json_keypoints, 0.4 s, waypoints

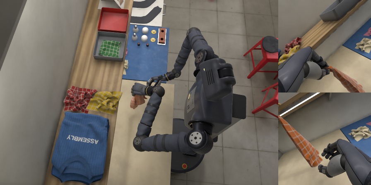R 350 -214 190, 30 84 -46, 95 -32 4, 26, tips 15 27 124, 21 68 125, 4 68 125, -12 68 122, -28 70 109. L 440 -109 368, 23 -10 -97, -95 19 -24, 0, tips 13 -37 126, 19 -49 125, 5 -47 124, -13 -47 122, -27 -49 109. Base. Camera 326 503 1784, 6 -39 -92, -98 -19 1
{"right": {"points": [313.5, -314.2, 244.9, 328.1, -206.4, 189.2, 371.8, -221.3, 191.0], "thumb": [14.9, 26.5, 124.3], "index": [20.9, 67.8, 125.2], "middle": [3.9, 67.7, 125.3], "ring": [-12.0, 67.9, 121.8], "little": [-27.8, 70.1, 109.5]}, "left": {"points": [412.4, -96.4, 483.8, 430.2, -106.7, 365.2, 449.2, -110.5, 370.1], "thumb": [13.4, -37.0, 125.6], "index": [19.0, -49.4, 125.2], "middle": [4.6, -46.8, 124.5], "ring": [-12.7, -46.7, 121.8], "little": [-27.2, -49.3, 109.2]}, "base": [0.0, 0.0, 0.000]}

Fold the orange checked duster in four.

{"right": {"points": [289.6, -289.0, 232.6, 326.8, -181.3, 188.5, 366.7, -204.8, 189.1], "thumb": [14.9, 26.2, 124.3], "index": [20.9, 68.4, 125.3], "middle": [3.9, 68.1, 125.2], "ring": [-12.1, 67.8, 121.8], "little": [-27.7, 70.2, 109.5]}, "left": {"points": [412.6, -96.3, 483.6, 430.3, -106.6, 365.0, 449.4, -110.4, 369.8], "thumb": [17.7, -64.2, 114.9], "index": [19.5, -35.0, 119.2], "middle": [4.9, -42.6, 122.5], "ring": [-12.7, -47.4, 121.8], "little": [-27.1, -49.5, 109.2]}}
